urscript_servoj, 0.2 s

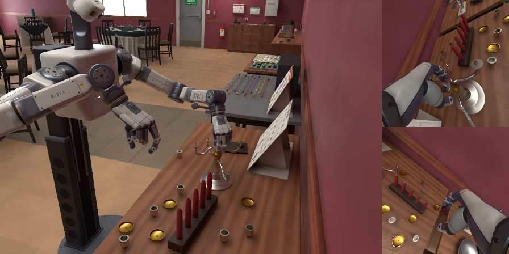R joints 65 80 -46 127 72 -81 45, 470 -330 375, 0 0 -100, 100 1 0, 47, tips 15 16 125, 24 78 125, 6 78 126, -10 41 66, -21 39 60. L joints 50 33 -50 89 68 -67 -20, 599 108 179, 1 0 -100, -52 85 -1, 47, tips 15 -16 124, 24 -78 125, 7 -78 125, -10 -41 65, -22 -39 59. Torso joints 722. Base. Camera 842 -1004 769, -29 87 -40, 95 32 2
servoj([1.1286, 1.3886, -0.8116, 2.2238, 1.2482, -1.4154, 0.7817]) # right
rq_move(130) # right
set_thumb([0.015, 0.016, 0.125]) # right
set_index([0.024, 0.078, 0.125]) # right
set_middle([0.006, 0.078, 0.126]) # right
set_ring([-0.010, 0.041, 0.066]) # right
set_little([-0.021, 0.039, 0.060]) # right
servoj([0.8756, 0.5717, -0.8682, 1.5475, 1.1846, -1.1678, -0.3429]) # left
rq_move(130) # left
set_thumb([0.015, -0.016, 0.124]) # left
set_index([0.024, -0.078, 0.125]) # left
set_middle([0.007, -0.078, 0.125]) # left
set_ring([-0.010, -0.041, 0.065]) # left
set_little([-0.022, -0.039, 0.059]) # left
set_torso([0.722])
set_base([0.000, 0.000, 0.0000])

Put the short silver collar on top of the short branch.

servoj([0.8783, 0.5723, -0.8673, 1.5498, 1.1858, -1.1712, -0.3406]) # left
rq_move(129) # left
set_little([-0.021, -0.039, 0.059]) # left
set_base([0.000, 0.000, 0.0001])
